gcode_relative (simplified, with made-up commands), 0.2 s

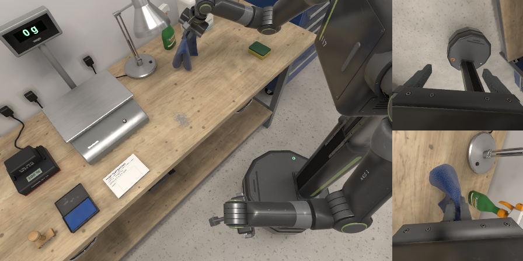R 563 -408 1070, 44 -20 -88, 79 -37 48, 9. L 332 296 852, -27 -17 -95, 17 -98 13, 110. Camera 444 473 1743, 8 -51 -85, -100 -2 -8

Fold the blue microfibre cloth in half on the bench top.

T1 G91 G1 X1.5 Y-0.1 Z2.2 A-0.3 B-0.4 C0.1 S4.1
